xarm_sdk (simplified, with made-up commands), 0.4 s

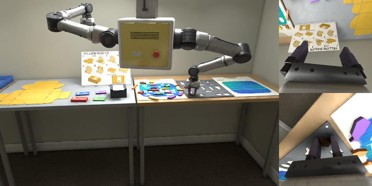R 277 -300 24, 0 0 -100, 24 97 0, 31. L 366 515 446, 0 0 -100, 0 100 0, 94. Base. Camera -1267 -189 613, 92 17 -36, 18 -98 -1
right.set_servo_cartesian([276.9, -300.0, 24.5, 179.9, 0.1, 166.3])
right.set_gripper_position(277)
left.set_servo_cartesian([366.1, 514.8, 446.4, -180.0, 0.0, -180.0])
left.set_gripper_position(850)
base.move(0.0, 0.0, 0.0)

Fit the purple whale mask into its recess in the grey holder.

right.set_servo_cartesian([276.7, -298.9, 36.0, 180.0, 0.1, 166.3])
right.set_gripper_position(278)
left.set_servo_cartesian([365.9, 514.7, 446.7, -180.0, 0.0, -180.0])
base.move(0.1, 0.0, 0.0)
